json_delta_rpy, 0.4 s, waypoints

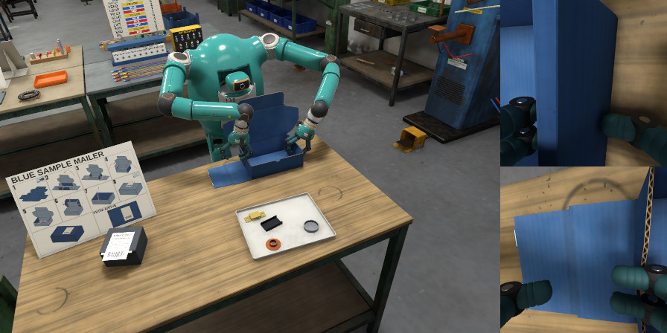R 432 -159 892, -16 -23 -96, 11 96 -25, 44, tips 0 -33 130, 12 28 128, -12 27 128. L 469 114 848, -12 -47 -87, 10 87 -48, 26, tips 0 22 130, 12 -21 131, -12 -21 130. Base. Camera 1585 -542 1739, -75 29 -59, 41 91 -7

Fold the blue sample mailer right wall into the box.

{"right": {"position": {"x": -0.4, "y": -2.6, "z": -11.2}, "rotation": {"roll": -1.2, "pitch": 0.6, "yaw": -0.3}, "grip": 0.40, "thumb": {"thumb_x": 0.0, "thumb_y": 0.1, "thumb_z": 0.0}, "index": {"index_x": 0.0, "index_y": 6.7, "index_z": 3.9}, "middle": {"middle_x": 0.0, "middle_y": 7.6, "middle_z": 5.0}}, "left": {"position": {"x": 1.0, "y": -0.1, "z": -0.9}, "grip": 0.20, "thumb": {"thumb_x": 0.0, "thumb_y": -0.4, "thumb_z": 0.1}, "index": {"index_x": 0.0, "index_y": 0.1, "index_z": -0.3}, "middle": {"middle_x": 0.0, "middle_y": 0.0, "middle_z": 0.9}}, "base": {"forward": 0.1, "left": -0.1, "turn_left": 0.0}}
